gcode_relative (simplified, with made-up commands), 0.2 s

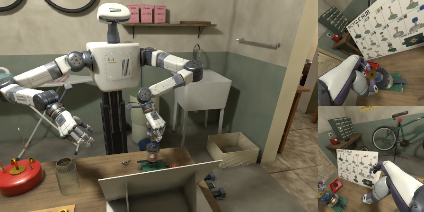R 527 -254 1051, 13 70 -70, 98 -18 0, 80, tips 15 -1 124, 24 94 125, 6 94 125, -10 40 66, -21 39 59. L 502 41 931, 0 0 -100, -98 -18 0, 15, tips 17 -25 107, 18 -66 108, 6 -45 63, -10 -42 57, -22 -41 51. Base. Camera 1230 -329 1470, -81 44 -40, 47 88 1

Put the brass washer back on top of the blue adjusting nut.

T1 G91 G1 X0.0 Y0.0 Z0.0 A0.0 B0.0 C0.0 S79.8
T2 G91 G1 X-0.2 Y-0.2 Z-4.6 A0.0 B0.0 C0.0 S0.3
